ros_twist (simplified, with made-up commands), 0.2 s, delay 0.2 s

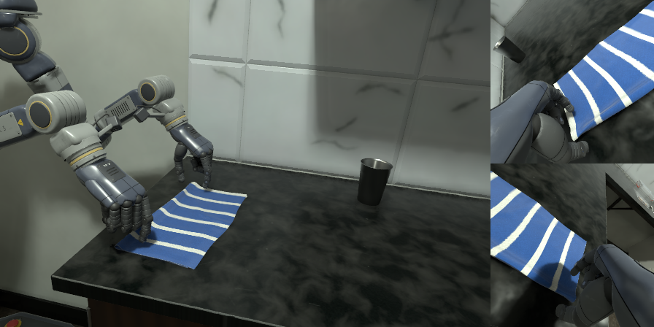R 499 -39 867, 0 1 -100, 99 -15 0, 32, tips 15 14 124, 15 80 126, 6 43 71, -10 40 65, -22 39 58. L 534 217 866, 0 0 -100, -99 15 0, 32, tips 15 -14 124, 15 -80 126, 6 -43 73, -10 -40 65, -21 -39 58. Camera 795 -523 1219, -17 92 -36, 98 20 7

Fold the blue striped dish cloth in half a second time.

right_twist: {linear: {x: -0.001, y: 0.024, z: 0.111}, angular: {x: 0.00, y: -0.01, z: 0.74}}
right_gripper: {position: 0.034}
right_thumb: {thumb_x: 0.000, thumb_y: 0.000, thumb_z: 0.000}
right_index: {index_x: 0.000, index_y: 0.000, index_z: 0.000}
right_middle: {middle_x: 0.000, middle_y: 0.000, middle_z: 0.000}
right_ring: {ring_x: 0.000, ring_y: 0.000, ring_z: 0.000}
right_little: {little_x: 0.000, little_y: 0.000, little_z: 0.000}
left_twist: {linear: {x: -0.017, y: -0.017, z: 0.112}, angular: {x: 0.00, y: -0.03, z: -0.71}}
left_gripper: {position: 0.034}
left_thumb: {thumb_x: 0.000, thumb_y: 0.000, thumb_z: 0.000}
left_index: {index_x: 0.000, index_y: 0.000, index_z: 0.000}
left_middle: {middle_x: 0.000, middle_y: 0.000, middle_z: 0.000}
left_ring: {ring_x: 0.000, ring_y: 0.000, ring_z: 0.000}
left_little: {little_x: 0.000, little_y: 0.000, little_z: 0.000}
